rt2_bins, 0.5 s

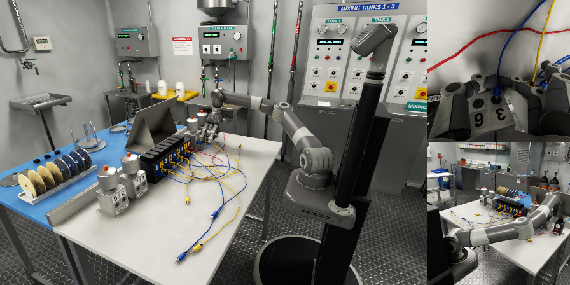R 691 -200 37, 5 26 -96, 1 96 26, 0, tips 0 -13 158, 30 95 176, 0 8 161, -30 95 176. Base. Camera 48 1048 668, 41 -81 -42, -89 -45 -2

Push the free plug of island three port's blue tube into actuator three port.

0 127 130 130 180 127 130 255 128 128 128 128 128 128 128 128 128 128 128 128 128 128 128
